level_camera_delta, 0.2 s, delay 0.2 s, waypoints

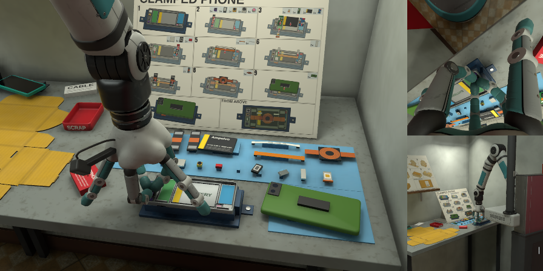R -111 446 476, 5 100 -1, 19 0 98, 5, tips 0 -9 133, 102 -33 138, 7 8 133, -8 9 133, -103 -34 137. Base. Camera 485, -2 57 82, 100 4 0

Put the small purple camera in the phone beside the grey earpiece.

R500508500500500500496t500502499i504499497m498498499r502499498l500500500 B500500500
